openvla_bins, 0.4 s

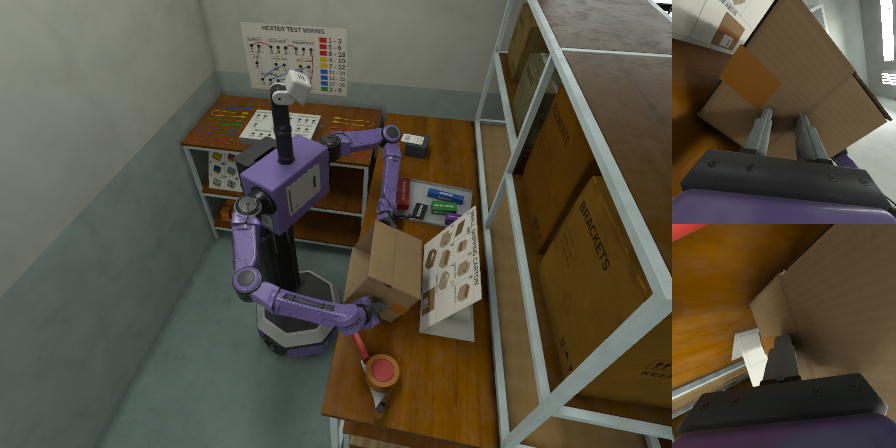R 158 286 1324, 58 0 81, -39 -88 28, 0. L 200 75 1524, -10 72 -69, -52 -63 -58, 35. Base. Camera 1276, -1 -69 -72

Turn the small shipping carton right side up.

128 143 143 127 128 128 0 128 142 143 133 86 167 95 128 128 128
